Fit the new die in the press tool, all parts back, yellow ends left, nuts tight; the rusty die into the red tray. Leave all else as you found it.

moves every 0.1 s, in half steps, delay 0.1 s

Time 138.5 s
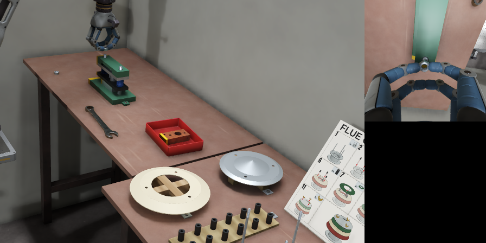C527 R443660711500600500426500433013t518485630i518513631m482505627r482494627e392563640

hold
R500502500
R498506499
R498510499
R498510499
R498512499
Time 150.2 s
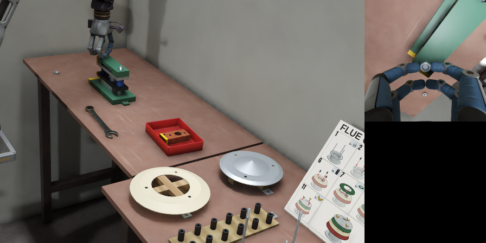C527 R442666709500600501476501403017t518484630i518517631m482508628r482492628e392563640

R503500483500388500500t500493500i500507499m500511501r500489501
R507500483500388500500t500495500i500507498m500511502r500489502
R511500486500388500500t500499500i500503499m500509502r500491502
R513500487500388500500i500499500m500505502r500495502
R515502490500388500500
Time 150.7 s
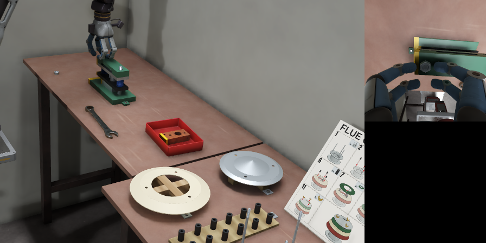C527 R443666704500600500570500429031t518477630i518524630m482519629r482481629e392561637

R517500494500388500500
R518500497500388500500
R518500501500386500500
R518500506500386500500
R515500509500388500500
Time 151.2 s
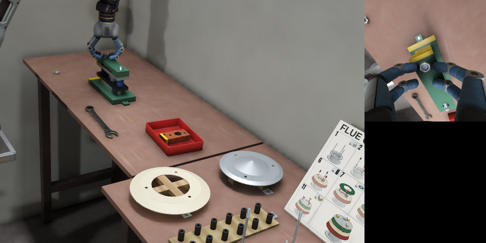C527 R448666703500600500596500527028t518478630i518522630m482522631r482479630e395562638

R513500513500388500500
R511502516500388500500
R507502516502388501500
R503500518502388501500
R499498518500388500500
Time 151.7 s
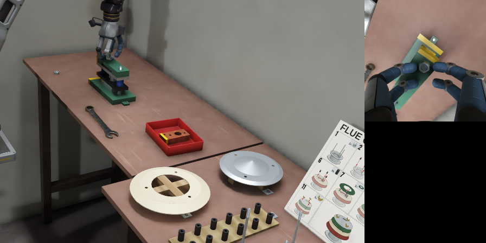C527 R451667707500600500524500597028t518478630i518522630m482522631r482479630e397565640

R496500519500388500500
R493500517500388500500
R489502514500388500500t500505500i500497500m500497500r500503500
R487500511500388500500t500506500i500495500m500495500r500505500
R486500508502388501500i500495500m500495500
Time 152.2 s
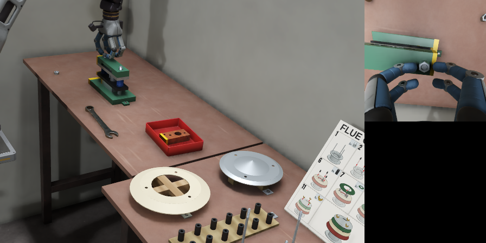C527 R450667711500600499427501568026t518479630i518521630m482521631r482479631e397566643

R482498503502388501500t500503500i500495500m500495500r500505500
R484498500501408498500t500497500i500499500m500495500r500505500
R493500500500452500500t500498500m500499500r500501500
Rt500503497i500493496m500494496r500506496
R500502500500500500500t500511495i500484492m500486492r500514492
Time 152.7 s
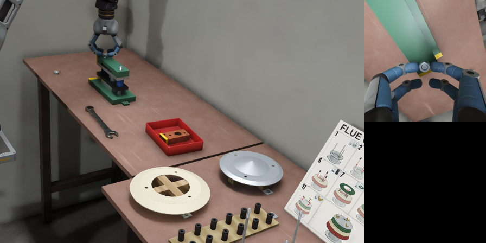C527 R446666712500600500400500490019t518481631i518517631m482514631r482486631e395565643

Rt500514492i500479487m500481488r500519488
Rt500512494i500481489m500486492r500514492
R504498500500522500500t500513493i500480488m500488494r500512494
R512498500500568500500
R517500499500602500500t500513493i500480488
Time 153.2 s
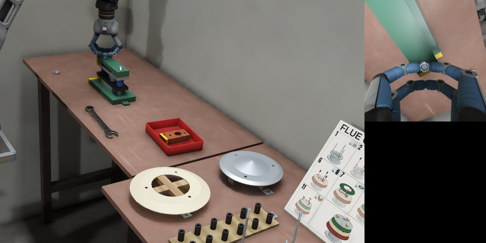C527 R446667712500600500400500496013t519485630i518514630m482506626r482494626e395565643

R517500494500612500500t500511494i500482490m500491494r500509494
R515500490500614500500t500509495i500485492m500493496r500507496
R513500487500616500500t500507496i500487493m500495497r500505497
R509500485499616502500t500506497i500489494m500497498r500503498
R506500482499614502500i500490495m500498499r500502499
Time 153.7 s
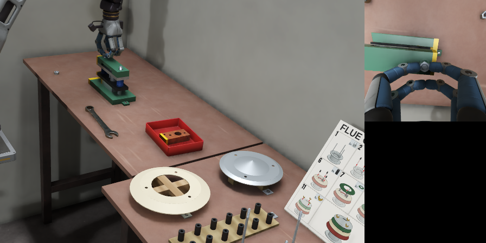C527 R451667710500600500445500584013t519485630i518514630m482506627r482494627e397566642

R501500482498614499500t500505498i500491496r500501500
R497500482498614499500m500499500
R494500483500614500500i500492496
R490500485500614500500r500500499
R487500487500616500500m500500499
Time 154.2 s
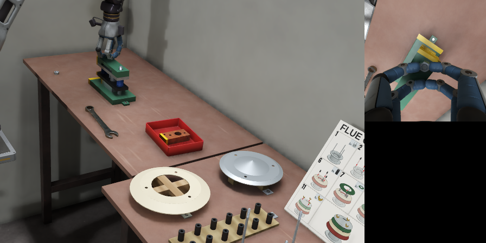C527 R451667705500600500548500588014t519485630i518514631m482507628r482493628e397564640

R483500490500616500500
R482500494499614502500r500501500
R480500498499614502500i500490495m500498499r500502499
R480500502498614499500t500506497i500489495m500497499r500503499
R482500508498614499500i500489494
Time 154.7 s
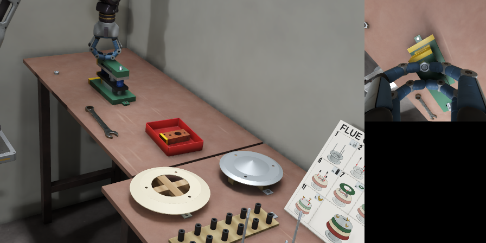C527 R447667703499600500600501498014t519485630i518514631m482507627r482493627e394562637

R484500511500614500500
R485500514500616500500i500490495m500498499r500502499
R488500516500616500500m500499499r500501499
R493500519500614500500t499505498i500491496m500499500r500501500
R498500520500614500500
